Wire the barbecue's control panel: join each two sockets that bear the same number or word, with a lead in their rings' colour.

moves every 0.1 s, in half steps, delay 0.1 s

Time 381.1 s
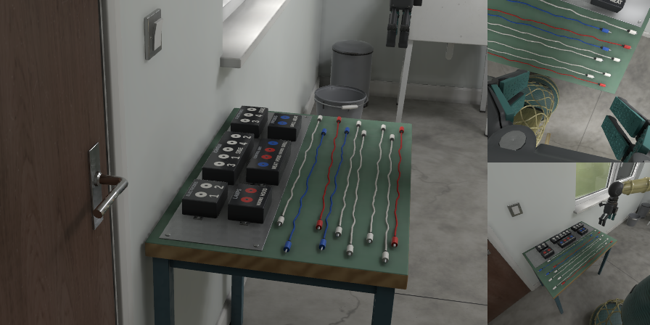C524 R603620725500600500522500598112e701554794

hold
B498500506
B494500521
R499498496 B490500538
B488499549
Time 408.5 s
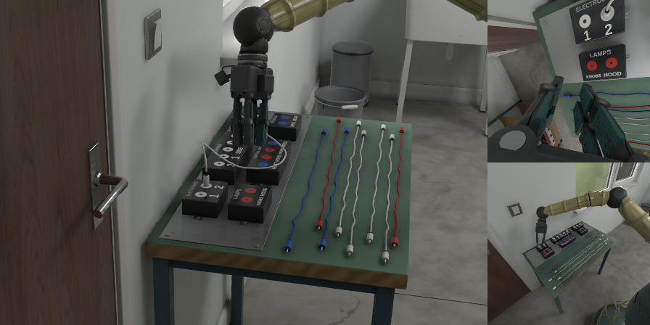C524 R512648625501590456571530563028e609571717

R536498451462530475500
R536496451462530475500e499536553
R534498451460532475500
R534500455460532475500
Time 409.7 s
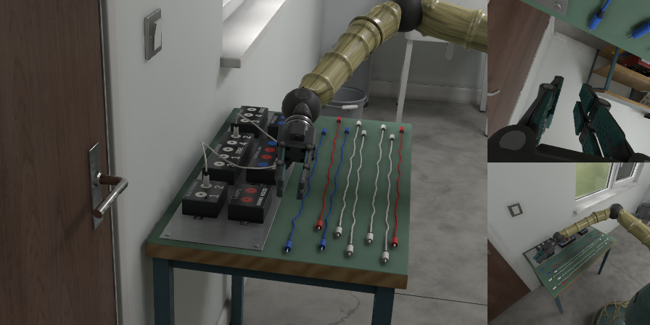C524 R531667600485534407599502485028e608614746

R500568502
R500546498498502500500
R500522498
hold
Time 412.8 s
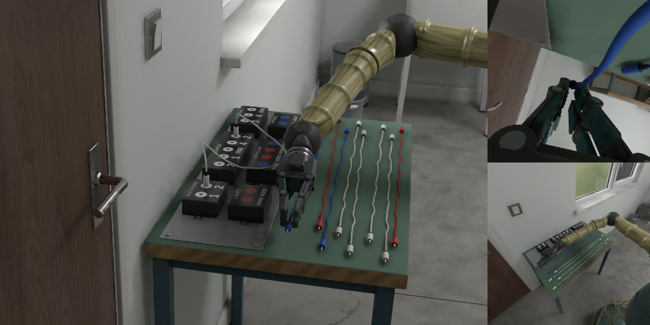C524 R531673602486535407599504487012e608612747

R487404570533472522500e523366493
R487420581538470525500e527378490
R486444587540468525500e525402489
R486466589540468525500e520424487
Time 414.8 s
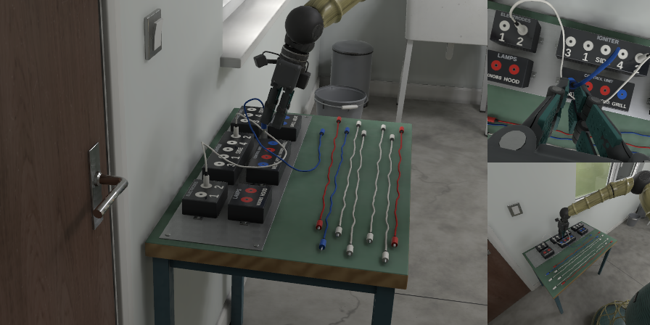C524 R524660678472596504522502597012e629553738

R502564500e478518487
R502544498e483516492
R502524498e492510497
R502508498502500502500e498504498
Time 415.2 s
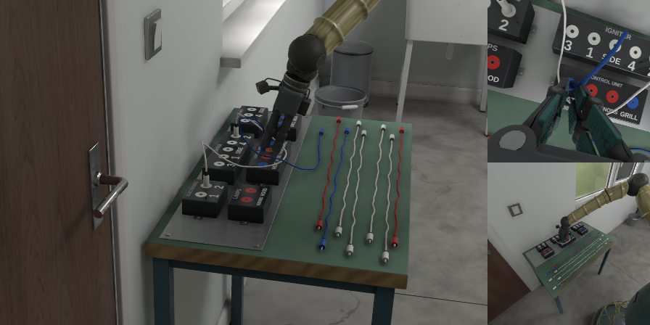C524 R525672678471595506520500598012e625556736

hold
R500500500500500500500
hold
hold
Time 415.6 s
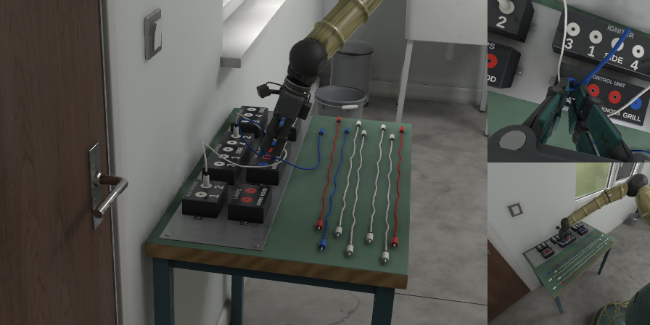C524 R525673678470595506520500598012e625556736

R502500500
R502504500502500500500
R500510500
R500518500502500500500
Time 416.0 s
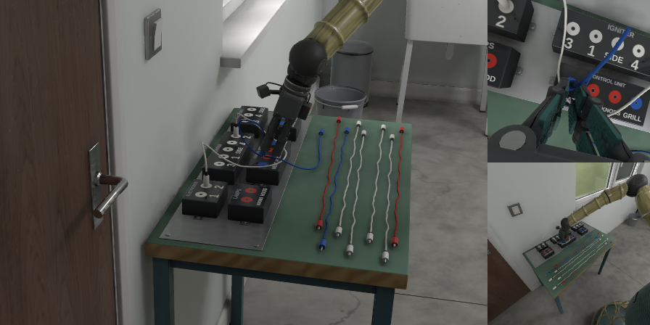C524 R525673678470595507520499598012e625556735

R500522502
R500524500
R500524500
R502526500
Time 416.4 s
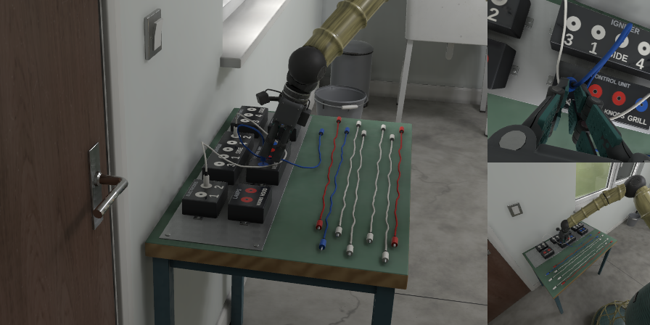C524 R525678678470595508520499598012e623557734

R500526500
R500526500
R500522500
hold
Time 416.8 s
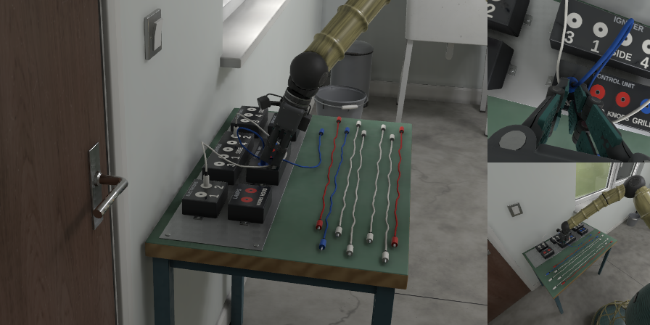C524 R525680678468595508520499598012e623557733

R500516500
R500512500
R500504500
R500498500
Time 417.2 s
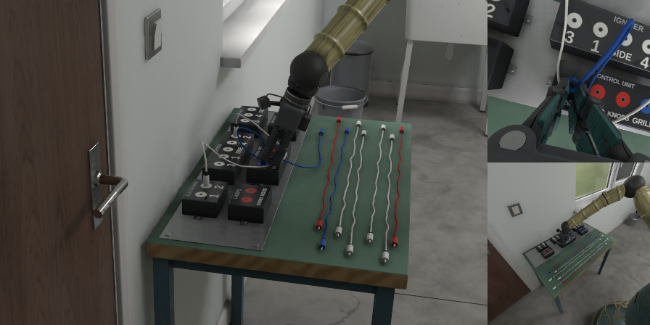C524 R525680678469595508520499598012e623557733

R500496500
hold
hold
R500496498500500500516
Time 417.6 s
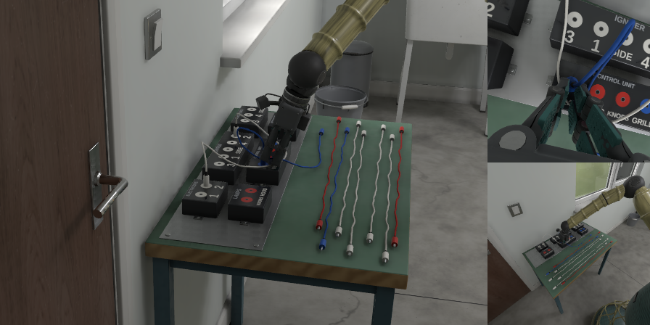C524 R525679678470595507520499598012e623558733

Re499504504
R502498500
hold
hold
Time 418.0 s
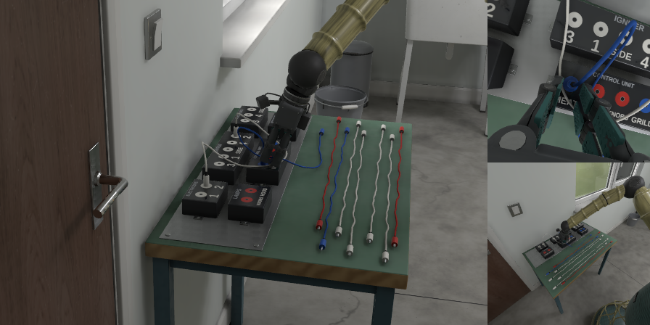C524 R525679678470595507520499598028e623558734

hold
hold
R504482499
R510462497
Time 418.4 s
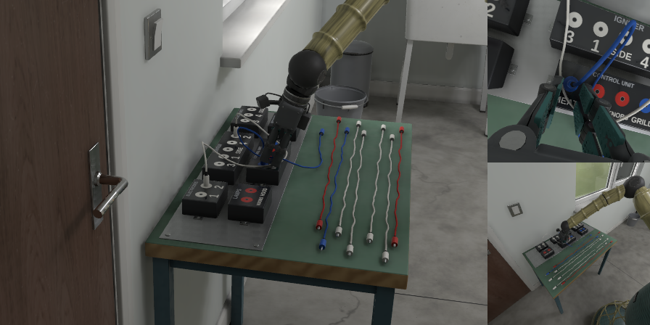C524 R525678678470595507520499598028e624557734

R516436496e526470511
R520420495502500498500e532466514
R522410497505494493500e532466512
R522414501510488485500e525474507
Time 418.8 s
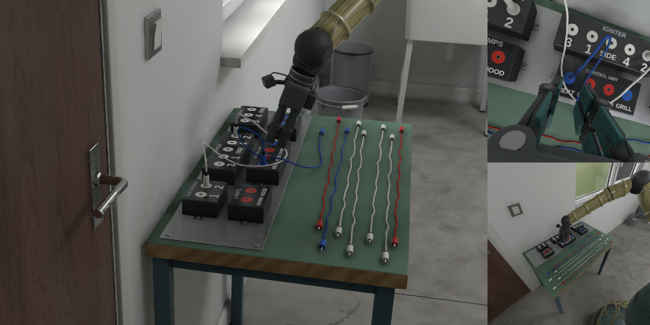C524 R529662678472596508518497598028e630550737

R522430515515482476500e513490506
R523454537520476469500
R526476557521472465500
R527490569523470463500
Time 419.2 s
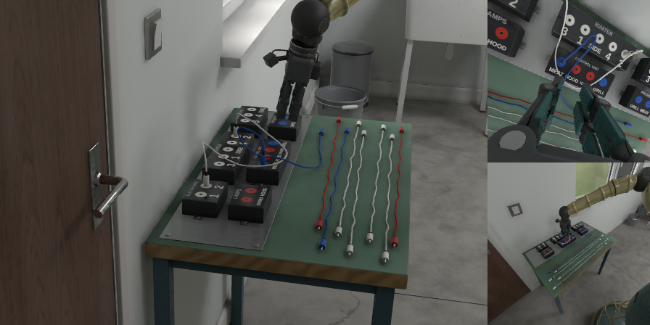C524 R535650685490598518499482598028e632548738

R531494577525470460500e490514503
R531496581525470460500e490512503
R534496584525468460500e494508501
R534494586525468462500e496504499
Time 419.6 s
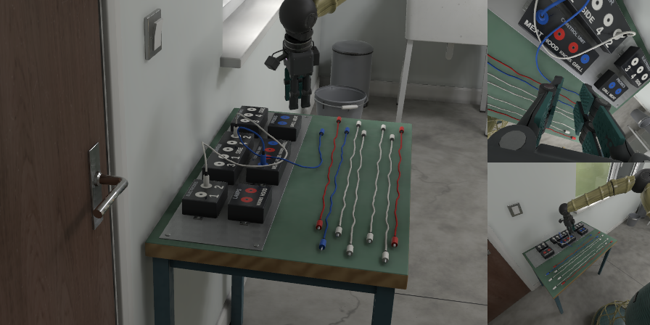C524 R541649702511593535470470590028e631550739

R534494586525470462500e495504497
R534496586527470462500e495502497
R536498586527470460500e497500496
R536496584525470460500e499498496
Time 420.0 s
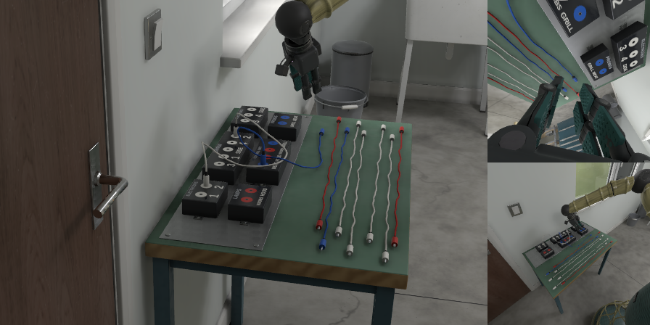C524 R549647721525580555442468574028e631551740

R534496584525468462500e502498498
R533500582525468462500
R533508580527468462500e498482470
R531518579527468462500e493482461
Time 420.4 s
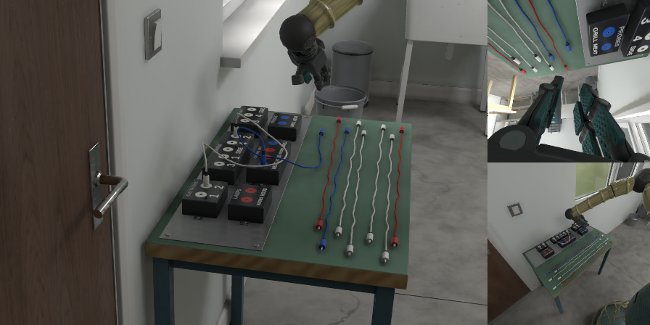C524 R556648739530561574418476552028e632549738

R530538571525470462500e482504474
R527562565523470463500e472526484
R519584552521472465500e457542482
R510592531518476471500e448552477
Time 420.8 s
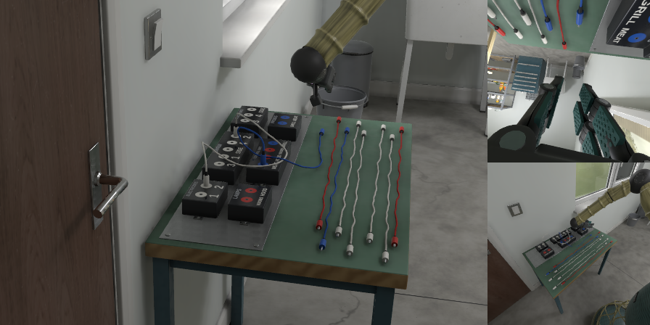C524 R561660753525539588405493530028e627553733

R506592511514484482500e449558479
R502584502507492491500e455558484
R500566500e468544490
R500544500e481528496
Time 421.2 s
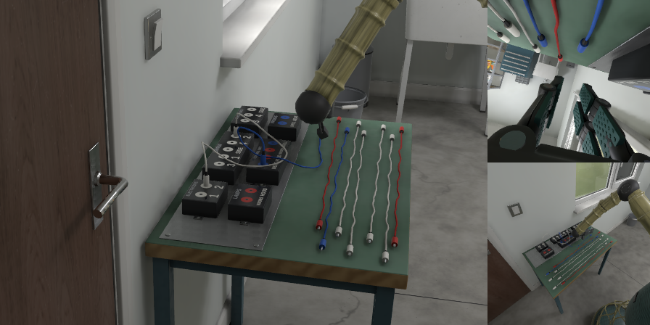C524 R562678755522531593403500523028e617564730

R502520498e492514501
hold
hold
hold
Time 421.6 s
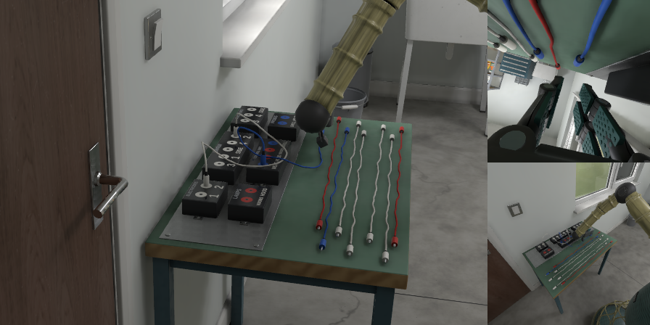C524 R562680754522531592403500523028e616566730

R500506500500498500492
R500512500
R500520500502498500500
R500526500502498500500
R500528500500498500500e490520501
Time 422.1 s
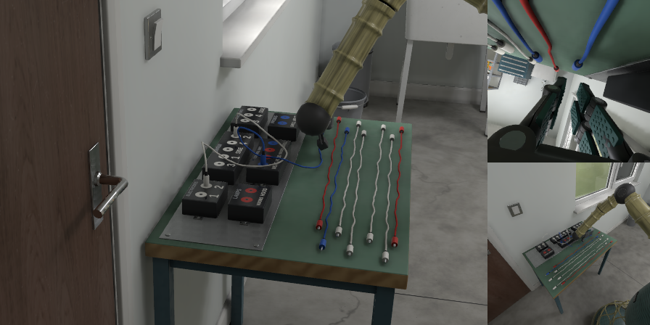C524 R562684755520531593402500521020e614569729

R500526500e493520505
R502522500
R502516498
R500506498
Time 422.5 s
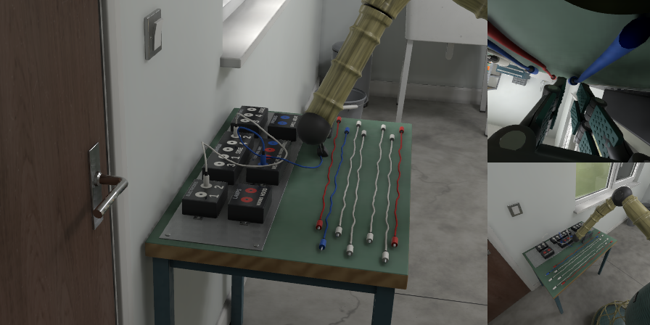C524 R562689755520531593402500521020e613572729

hold
hold
R500500500500500500480
hold
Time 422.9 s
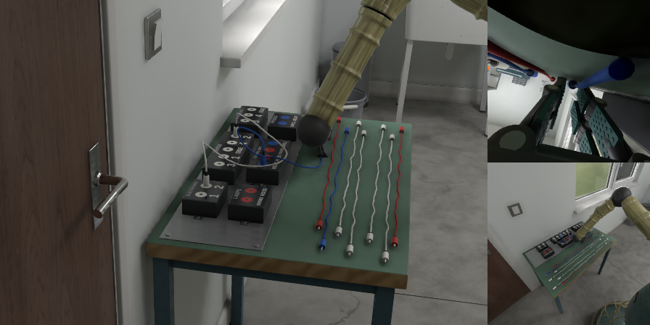C524 R562689755520531593402500521020e613572729

hold
hold
hold
hold
R500482498
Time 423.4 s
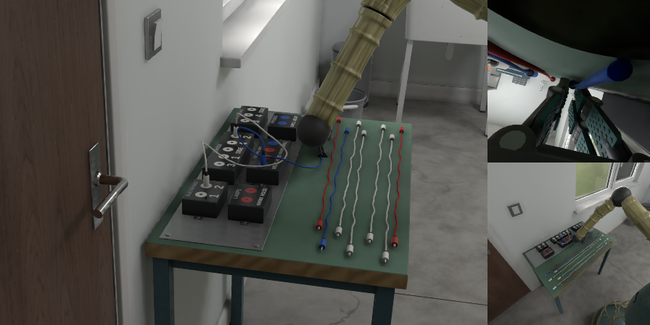C524 R562689755520531593402500521012e613572729

R500458498e517470506
R500426500497504505500e532450516
R496404503493510511500e547434522
R486388504487518522500e559430532
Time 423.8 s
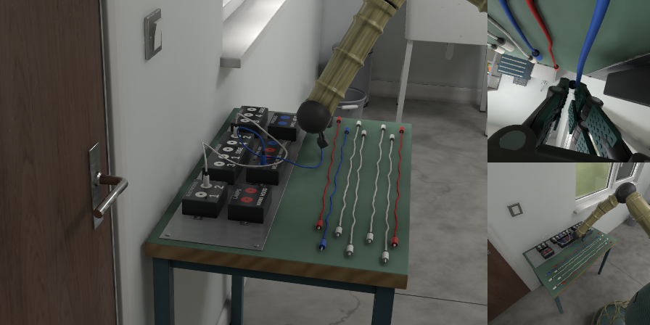C524 R562675755521534592403497524012e619562732

R478388505482526529500e562438542
R475402505478530533500e557454547
R473426506477530537500e549472546
R471450508477532537500e539486547
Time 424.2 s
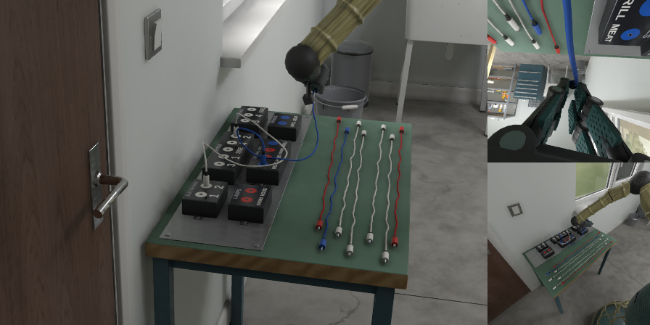C524 R556654756528554579413479545012e632551741

R473468508475532538500e533498548
R473482508475532538500e531502548
R475490507477530537500e531506548
R475492507475530538500
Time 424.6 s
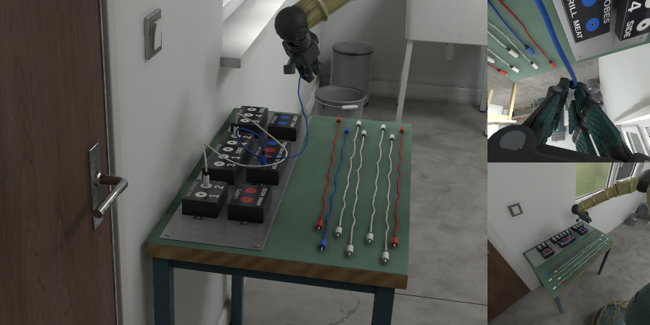C524 R550650757527575560435468569012e638552752

R479494507475532538500
R481494507475532540500
R481496507475530540500
R483496506475530538500e547514560
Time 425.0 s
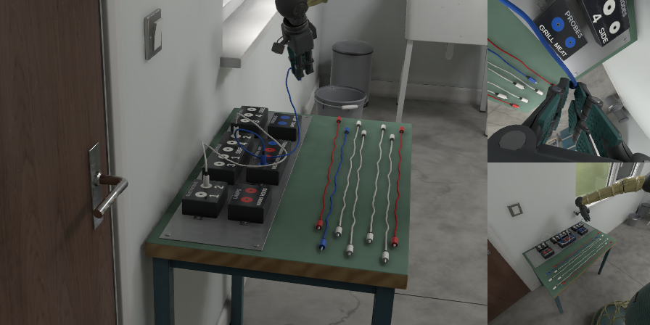C524 R545649759514591539463468587012e647553762

R485496506475532538500e549516560
R487500506475532538500e552516558
R488502504475530538500e554516557
R490510501475530540500e556520559
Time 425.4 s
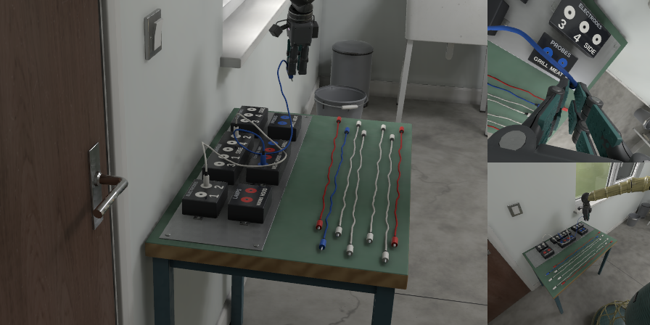C524 R542648760495598520494480598012e657557775

R494524503477530537500e554526557
R500548502478526533500e547532552
R504568501481522527500e534534544
R504578501488514518500e514532528
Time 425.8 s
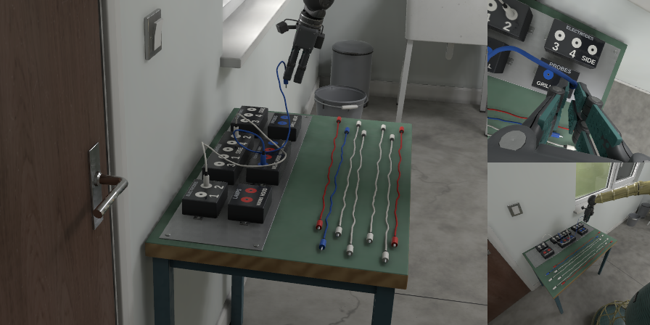C524 R542658761473596508517497598012e667563786

R504578499495506509500e496528515
R504564497e489520506
R502542498e488512502
R502520498
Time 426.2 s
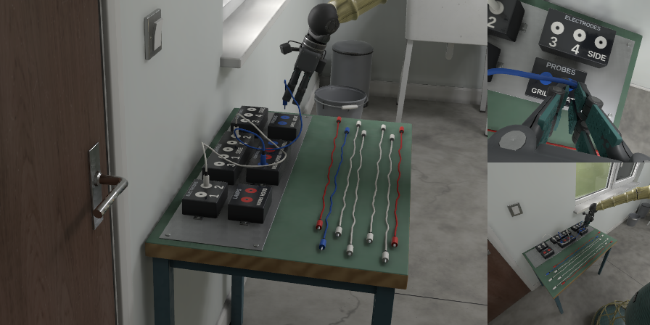C524 R542672761470595506520500598012e665567787

hold
hold
hold
hold
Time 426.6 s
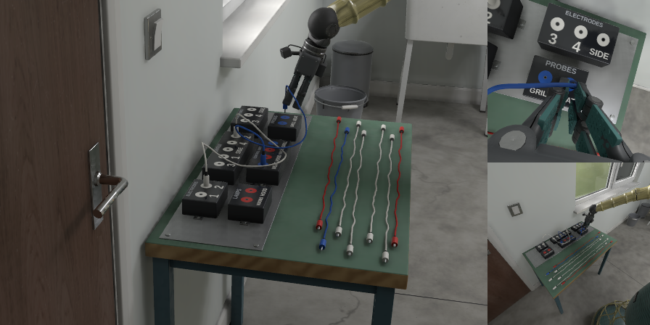C524 R542673761470595506520500598012e665567787

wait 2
R502502500498500502500
R502506500
R502512500498500502500
R500518500
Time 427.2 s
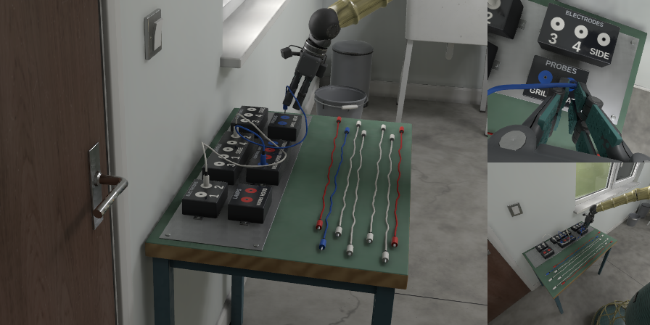C524 R542674761469595505520501598012e665568788

R500522500
R500524498
R502526500
R502528500e492514503
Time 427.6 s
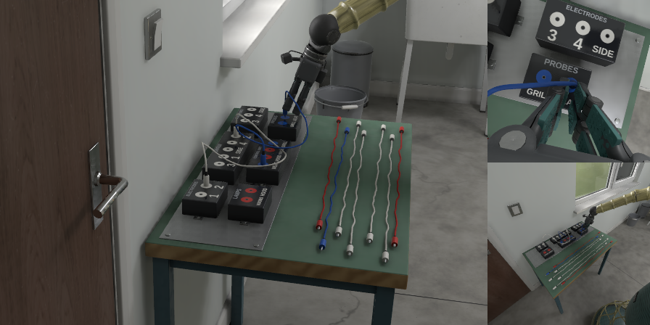C524 R542678761468595505520501598012e664569788

R502526500
R500528500
R500522500
R500520500
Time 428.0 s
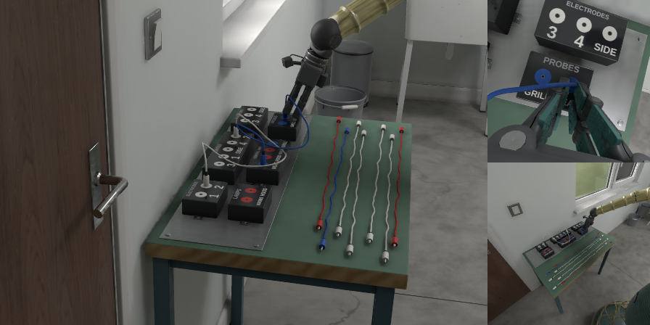C524 R542680761467594506520501598012e664570788

R500516500
R500510500
R500504500
R500498500
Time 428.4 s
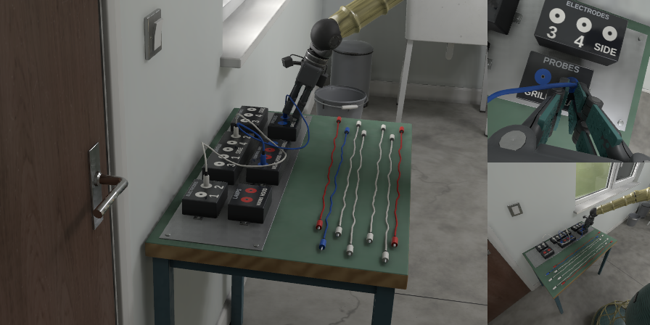C524 R542680761467594505520501598012e664570788

R500496500
hold
hold
R500496500500500500516
